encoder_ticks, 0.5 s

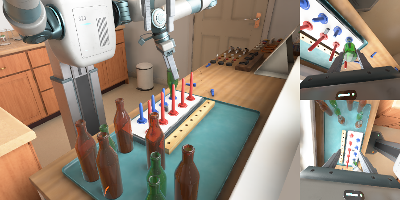R joints 124 24 -96 101 -59 92 166, 524 -65 402, 0 0 -100, -100 0 0, 72. L joints 100 30 -102 138 -97 96 -22, 444 159 157, 20 23 -95, -77 64 0, 53. Torso joints 715. Base. Camera 909 -606 498, -55 69 -47, 80 60 -5
3453,2323,959,3196,1378,3096,3934,72,3180,2387,891,3615,947,3137,1795,53,715,0,0,2048

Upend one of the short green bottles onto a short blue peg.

3446,2328,964,3201,1372,3099,3900,53,3180,2392,893,3615,948,3134,1790,71,714,0,0,2048
